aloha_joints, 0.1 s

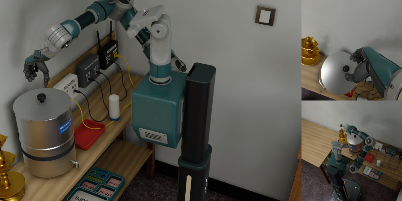R joints 130 17 -102 100 -90 80 -94, 513 70 438, 0 0 -100, 100 -6 0, 51, tips 15 14 124, 21 80 125, 4 80 125, -12 81 122, -27 83 109. Torso joints 641. Base. Camera -392 1258 1331, 29 -77 -56, -93 -36 1
[2.262, 0.297, -1.783, 1.743, -1.566, 1.402, -1.648, 0.53, 0.015, 0.014, 0.124, 0.021, 0.080, 0.125, 0.004, 0.080, 0.125, -0.012, 0.081, 0.122, -0.027, 0.083, 0.109, 0.641, 0.000, 0.000, 0.000]

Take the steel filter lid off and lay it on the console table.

[2.221, 0.331, -1.822, 1.762, -1.620, 1.370, -1.639, 0.54, 0.015, 0.013, 0.124, 0.021, 0.080, 0.125, 0.004, 0.080, 0.125, -0.012, 0.081, 0.122, -0.027, 0.083, 0.109, 0.641, 0.000, 0.000, 0.000]
